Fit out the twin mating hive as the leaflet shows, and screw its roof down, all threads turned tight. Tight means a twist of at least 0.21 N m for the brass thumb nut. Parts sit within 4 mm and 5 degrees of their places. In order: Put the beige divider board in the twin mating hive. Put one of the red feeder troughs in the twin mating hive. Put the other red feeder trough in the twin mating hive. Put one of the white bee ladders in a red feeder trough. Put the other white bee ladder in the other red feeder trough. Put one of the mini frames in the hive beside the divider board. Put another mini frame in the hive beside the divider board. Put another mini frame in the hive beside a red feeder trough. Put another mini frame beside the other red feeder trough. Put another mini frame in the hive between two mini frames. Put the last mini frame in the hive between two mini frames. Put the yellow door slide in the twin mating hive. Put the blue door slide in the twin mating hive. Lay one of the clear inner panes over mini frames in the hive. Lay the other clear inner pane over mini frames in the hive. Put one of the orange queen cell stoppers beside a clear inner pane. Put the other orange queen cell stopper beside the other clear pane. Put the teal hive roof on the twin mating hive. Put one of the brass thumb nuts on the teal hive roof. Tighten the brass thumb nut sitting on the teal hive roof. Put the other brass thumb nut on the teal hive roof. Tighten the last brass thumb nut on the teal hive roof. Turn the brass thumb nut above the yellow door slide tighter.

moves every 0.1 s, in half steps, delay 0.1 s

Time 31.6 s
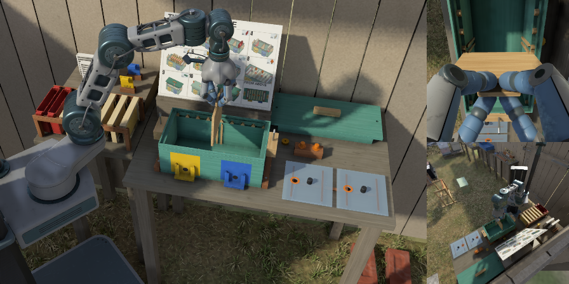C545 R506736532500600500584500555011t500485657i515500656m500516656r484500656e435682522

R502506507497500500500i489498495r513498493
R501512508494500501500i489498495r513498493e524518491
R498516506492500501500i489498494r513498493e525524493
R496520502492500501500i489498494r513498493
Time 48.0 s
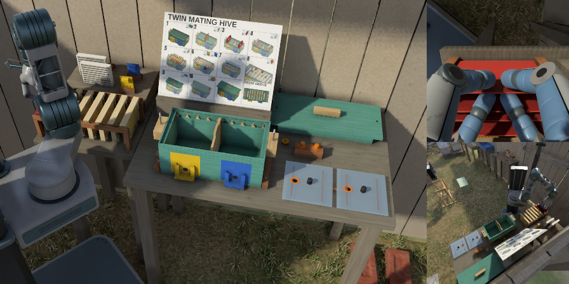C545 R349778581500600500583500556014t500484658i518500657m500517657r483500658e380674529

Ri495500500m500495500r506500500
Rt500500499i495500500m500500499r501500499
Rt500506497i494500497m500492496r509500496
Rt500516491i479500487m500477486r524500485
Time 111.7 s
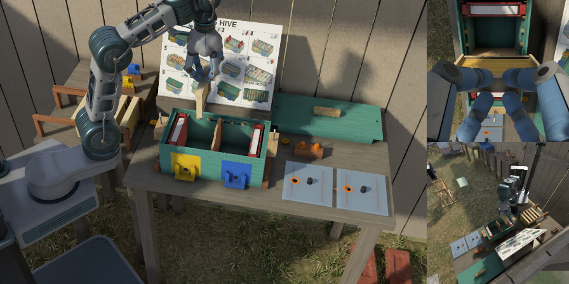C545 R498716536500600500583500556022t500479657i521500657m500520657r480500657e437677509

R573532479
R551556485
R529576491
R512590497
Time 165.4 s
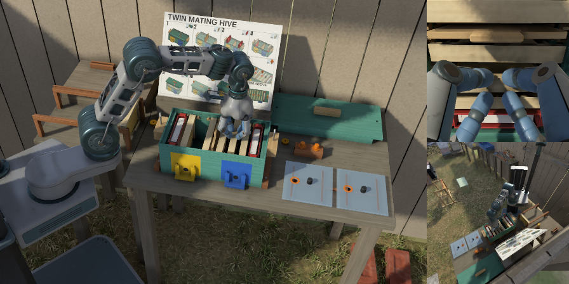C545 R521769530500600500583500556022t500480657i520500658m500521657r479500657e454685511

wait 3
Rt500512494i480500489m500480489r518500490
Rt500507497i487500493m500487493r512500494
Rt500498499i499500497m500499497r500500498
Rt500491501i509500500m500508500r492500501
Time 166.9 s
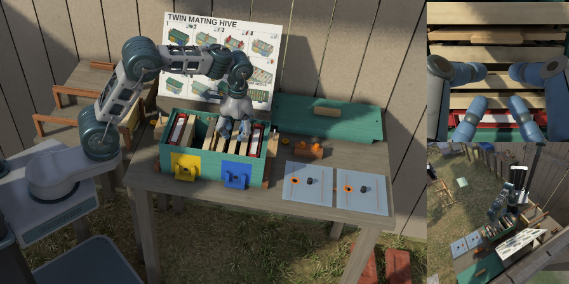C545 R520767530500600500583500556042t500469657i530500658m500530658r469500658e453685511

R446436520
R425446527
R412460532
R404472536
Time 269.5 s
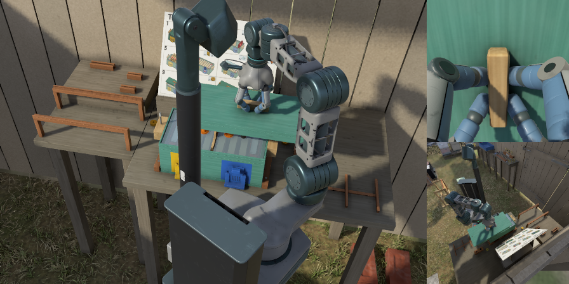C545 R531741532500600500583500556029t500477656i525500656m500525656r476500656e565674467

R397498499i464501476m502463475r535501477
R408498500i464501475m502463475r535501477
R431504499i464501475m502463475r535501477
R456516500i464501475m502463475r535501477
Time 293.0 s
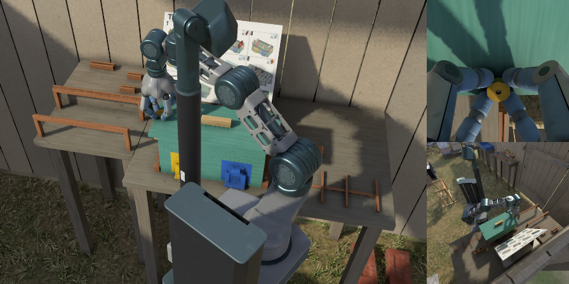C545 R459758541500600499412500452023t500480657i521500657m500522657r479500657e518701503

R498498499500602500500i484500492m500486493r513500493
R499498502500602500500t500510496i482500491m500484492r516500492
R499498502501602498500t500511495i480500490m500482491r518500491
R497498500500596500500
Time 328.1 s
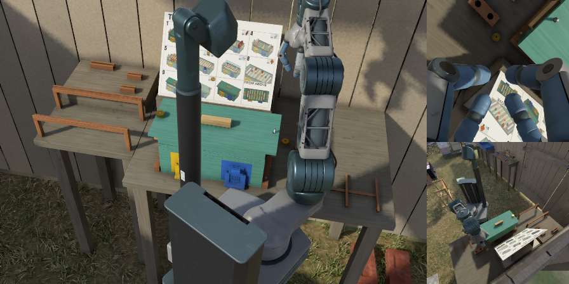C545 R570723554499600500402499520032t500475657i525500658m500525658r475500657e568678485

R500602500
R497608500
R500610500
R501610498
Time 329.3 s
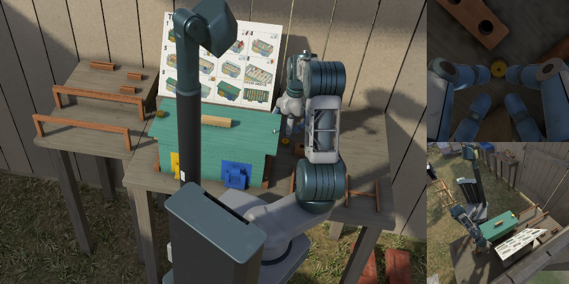C545 R570787554500600500402500519032t500475657i525500658m500525658r475500657e572685491

hold
hold
R497516500
R497532500
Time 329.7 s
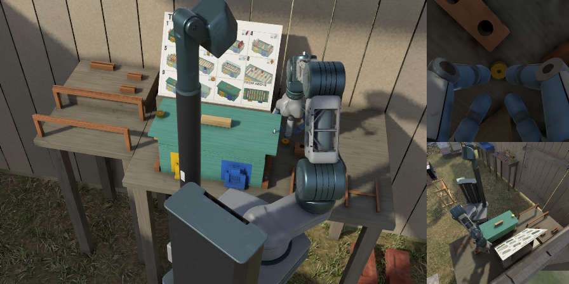C545 R570788554500600500402500519032t500475657i525500658m500525658r474500657e572686492

R497542500
R497544500
R498538499
R500528500
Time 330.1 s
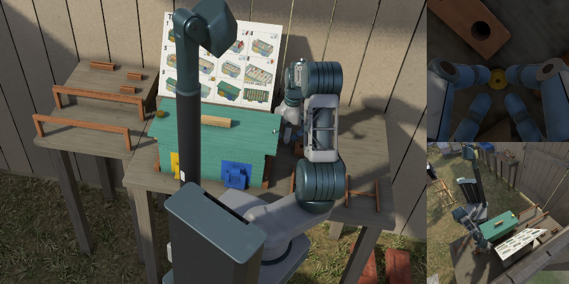C545 R570797554500600500402500519032t500475657i525500658m500525658r475500657e572689496

R500520500
R501516498
R500510500
hold
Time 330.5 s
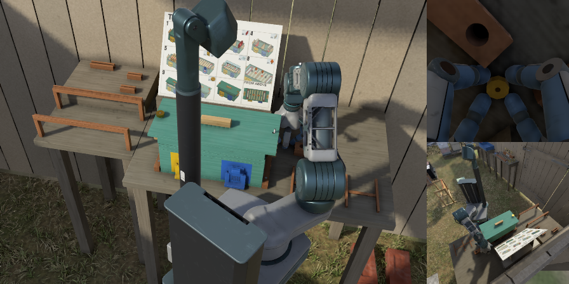C545 R570802554500600500402500519032t500475657i525500658m500525658r475500657e572690498

hold
Rt500505500i495500500m500495500r504500500
hold
Rt500502499i496500498m500496498r503500499
Rt500506497i489500495m500489495r510500496
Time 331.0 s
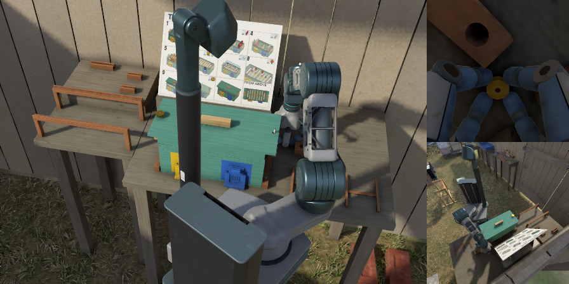C545 R570802554500600500402500519025t500478658i522500658m500523658r477500657e572691498

R500498500t500509496i486500494m500485493r514500494
R500484500t500510495i485500493m500484492r515500493
R500470500t500511495i484500492m500483492r516500492
R500464500t500510495
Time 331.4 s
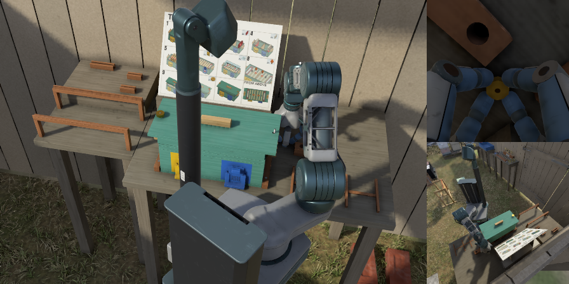C545 R570800554500600500402500519022t500479656i520500657m500521657r479500656e572690498

R501468498
R502480501
hold
hold
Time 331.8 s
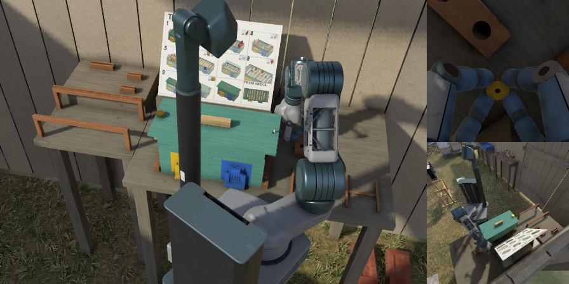C545 R570794554500600500402500519022t500480656i520500657m500521657r479500656e572688495

hold
R498470496500496500500
R498438493500490500500
R494414491500486500500
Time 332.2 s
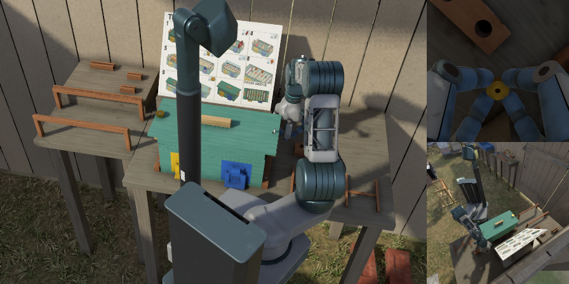C545 R570790554500600500402500517022t500480656i520500657m500521657r479500656e572687494

R493402490498484499500
R494396491498484499500
R495394489500484500500
R495398489500484500500
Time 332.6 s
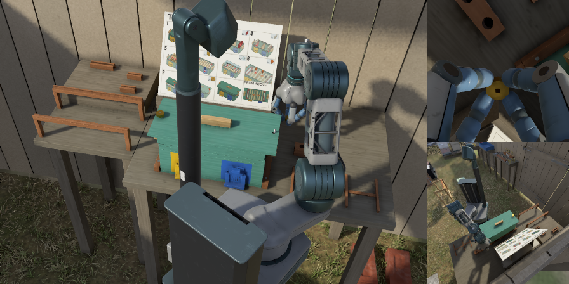C545 R569769552500600500400500506022t500480656i520500657m500521657r479500656e572681485

R493404490498480499500
R489418482497468500500
R484434471497452500500
R482458464500442500500
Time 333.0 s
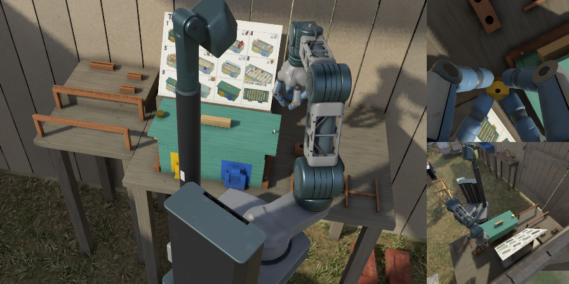C545 R567750548500600500401500486022t500480656i520500657m500521657r479500656e571677477

R478476462500436500500
R478490462500434500500
R478498462498436499500
R478502462497436500500
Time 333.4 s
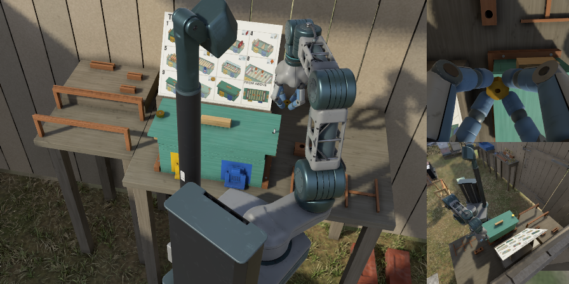C545 R562746540500600501418501442022t500480656i520500657m500521657r479500656e571675469

R478502462499434502500
R480502460500434500500
R478502459500436500500
R478502462499436502500
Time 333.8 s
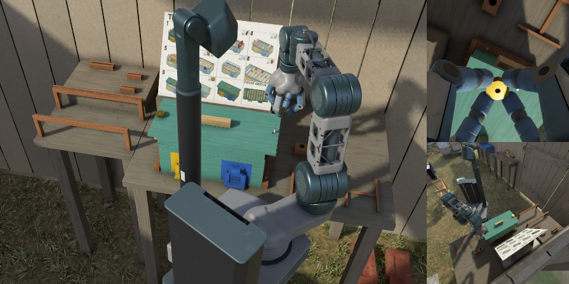C545 R557746532500600500455500411022t500480656i520500657m500521657r479500656e572674462

R480502463499436502500
R482502467500444500500
R483502473500454500500
R490500483500472500500
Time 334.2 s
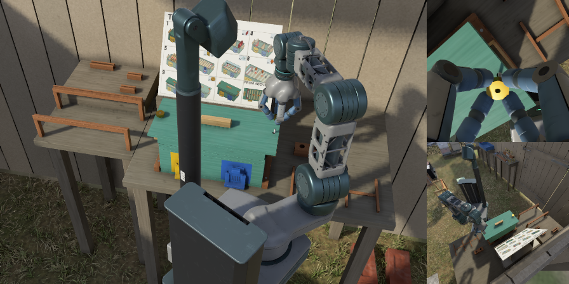C545 R553747524500600500497500400022t500480656i520500657m500521657r479500656e573674456

hold
hold
hold
hold
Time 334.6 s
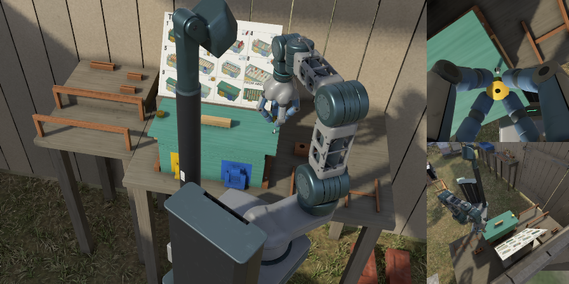C545 R552747523500600500505500400022t500480656i520500657m500521657r479500656e574674454

R502514501
R502528501
R500530500
R500526500
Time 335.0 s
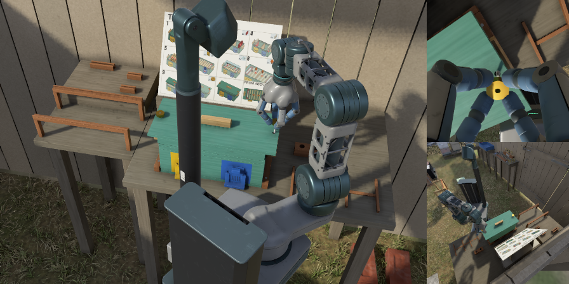C545 R552750523500600500505500400022t500480656i520500657m500521657r479500656e574674455

R501522498
R500518500
R500512500
R500508500
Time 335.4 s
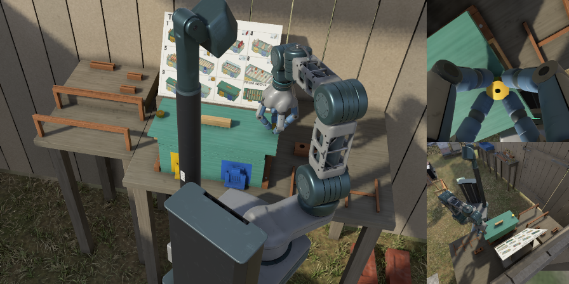C545 R552755523500600500505500400022t500480656i520500657m500521657r479500656e574674456

R500504500
R500502500
hold
hold
R500502500
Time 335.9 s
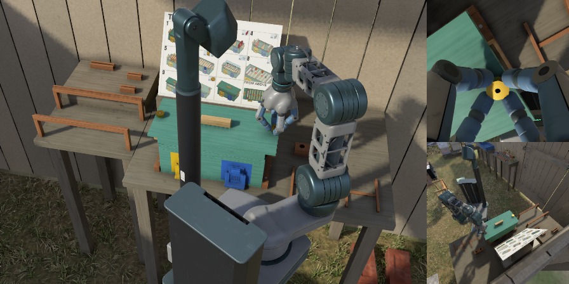C545 R552756523500600500505500400022t500480656i520500657m500521657r479500656e574674456

R500508500
R500510500
R500508500500504500500
R500504500500522500500t500509496m500483491r517499491
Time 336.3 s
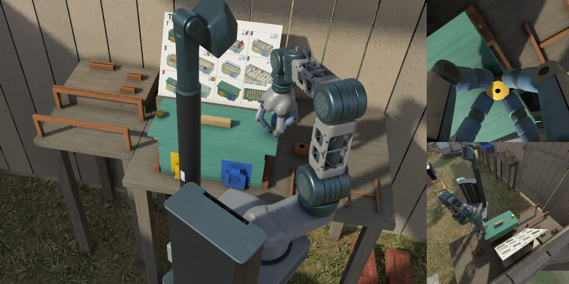C545 R552757523500600500504500400022t500480656i520500657m500521657r479500656e573674456

R500502500500546500500
R500502500500576500500
R500502500500600500500
R500502500500610500500
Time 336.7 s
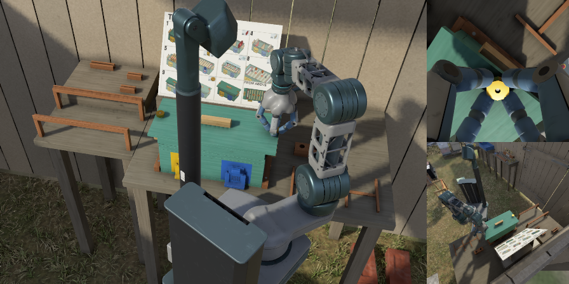C545 R552758523500600500464500407022t500480656i520500657m500520657r480500656e573674456

R500502500500612500500
R500502500500614500500
R500502500499614502500
R500502500499614502500
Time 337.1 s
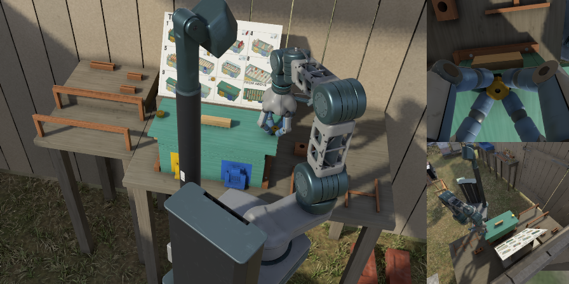C545 R552758523500600500407500464022t500480656i520500657m500520657r480500656e573674456

R500500500500614500500
R500500500498612499500e505502504
R500502500498612499500
R500502500500612500500
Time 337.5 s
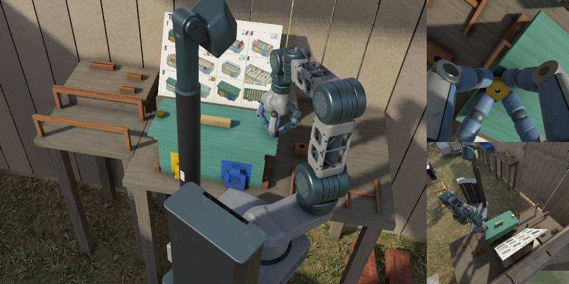C545 R552758523500600500410500544022t500479656i520500657m500520657r480500656e573674456

R500502500500614500500
R500500500500612500500
R500500500500612500500
R500500500500612500500
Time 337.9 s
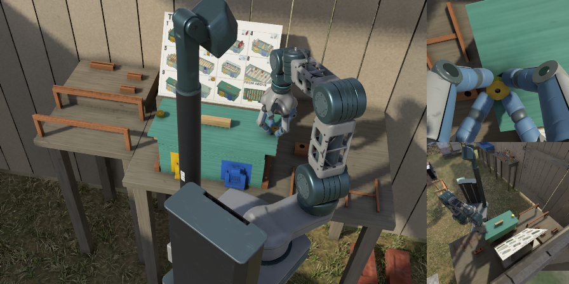C545 R552758523500600500472500596022t500479656i520500657m500520656r480500656e573674457

R500500500500614500500
R500500500500614500500
R500500500500612500500i484499491m500483491r517499491
R500500500500612500500i484499492r517499491
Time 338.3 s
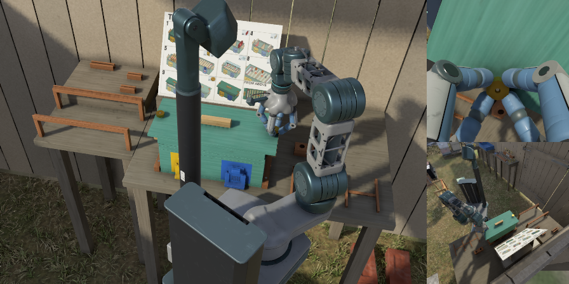C545 R552758523500600499553500585022t500479656i520500657m500520656r480500656e573674457

R500500500500612500500
R500500500500612500500i483499492m500482491r517499491
R500500500500612500500t500510496i483499492r517499491
R500500500501612498500i483499492r517499491
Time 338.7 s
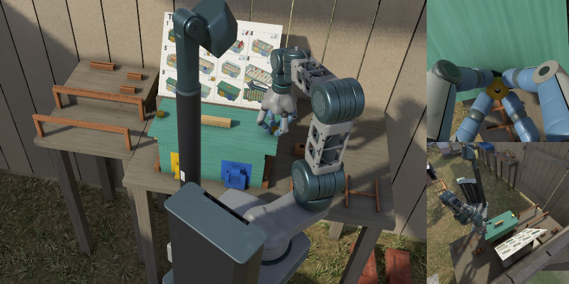C545 R552758523500600499598500519022t500479656i520500657m500520656r480500656e572674457

R500500500501612498500i483499491r517499491
R500500500500614500500i484499492m500483492r517499492e503500500
R500500500500610500500t500509496i484499492r516499492
R500500500500594500500t500508496i485499492m500484492r516499492
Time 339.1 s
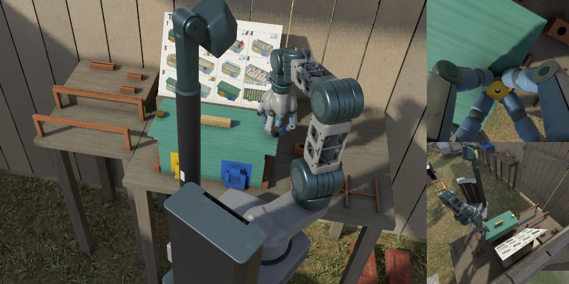C545 R552758523500600500580500441022t500480657i520500657m500520657r480500656e572674456

R500500500500574500500i485499492r515499492
R500500500500542500500i486499493m500485493r515499493
Ri486499493r515499493
Ri485499492m500484492r516499492
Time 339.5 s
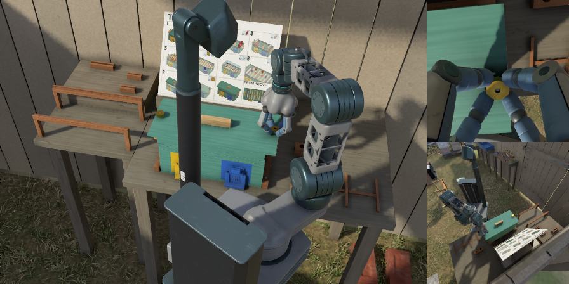C545 R552758523500600500547500412022t500479656i520500657m500521657r480500656e572674456

Ri485498492r516499492
R500500500500500500500t500506497i488499494m500488494r512499494
Rt500502499i496500498m500496498r504500498
R500500500500492500500t500499500i501500500m500501500r499500500
R500500500500468500500t500497500i503500500m500503500r497500500
R500500500500442500500t500497500i503500500m500503500r497500500
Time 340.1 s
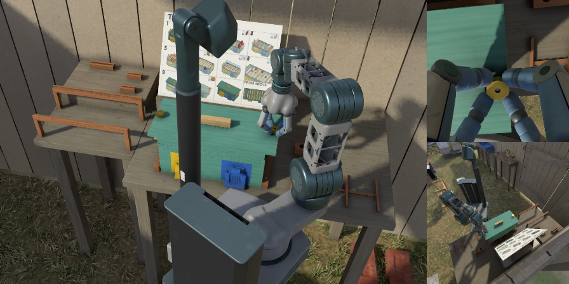C545 R552758523500600500549500413024t500478657i521500657m500522657r478500657e572674456

R500500500500416500500
R500500500500398500500i502500500m500502500
R500500500500390500500t500498500i502500500m500502500r498500500
R500500500500388500500t500498501i502500501r498500501
